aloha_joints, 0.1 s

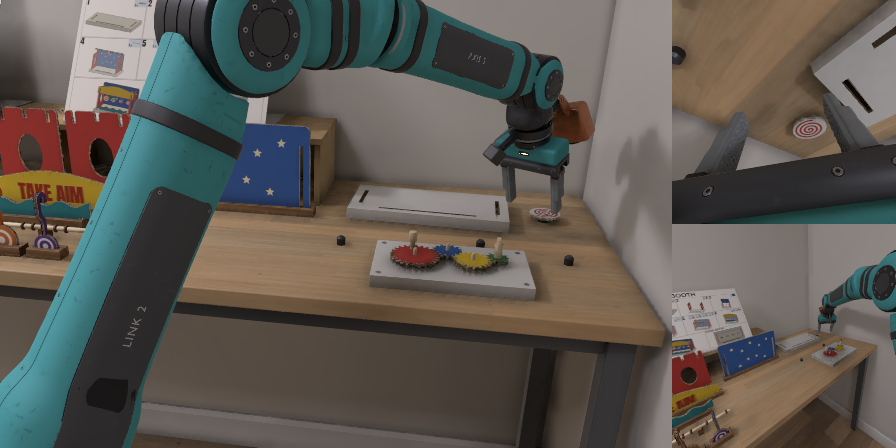R joints 27 24 81 2 56 -5, 862 -408 856, 30 -13 -94, 39 92 0, 74. Camera -252 -441 1210, 88 31 -36, 34 -94 2
[0.477, 0.413, 1.413, 0.030, 0.979, -0.090, 0.67]

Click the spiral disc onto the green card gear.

[0.463, 0.512, 1.283, 0.046, 0.986, -0.116, 0.67]
